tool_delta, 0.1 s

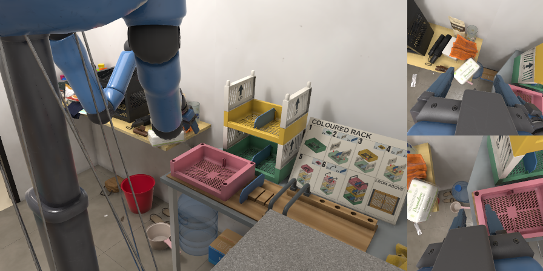R -55 638 1346, 32 87 38, 77 0 -64, 46. L -214 452 1502, 35 77 54, 84 0 -54, 94. Base. Camera 1624, 0 45 89, 100 0 0

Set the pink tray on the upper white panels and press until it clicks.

R450503518500499500500 L500500500 B500500500
